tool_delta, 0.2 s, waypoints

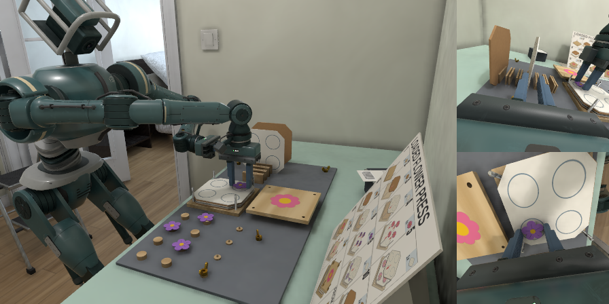R 19 420 919, 0 100 1, -91 0 42, 43. L -1 389 1141, 90 0 -43, -43 0 -90, 19. Base. Camera 1232, -1 33 94, 100 4 0

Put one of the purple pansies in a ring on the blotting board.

R499499501501501500499 L500500500500500500500 B500500500
